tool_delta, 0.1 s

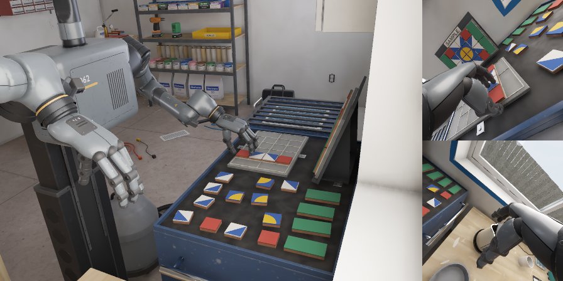R -204 325 545, 0 100 0, 90 0 -45, 96, tips 17 -13 122, 29 106 123, 6 107 125, -18 107 121. L 67 564 1120, 26 96 -5, -86 26 44, 54, tips 16 -12 124, 27 -82 125, 6 -82 125, -13 -40 64. Base. Camera 597, -3 42 91, 100 7 0

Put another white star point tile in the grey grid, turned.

R500500500t500500500 L500498493500500500501t500500500i500500500m500500500r500500502 B500500500
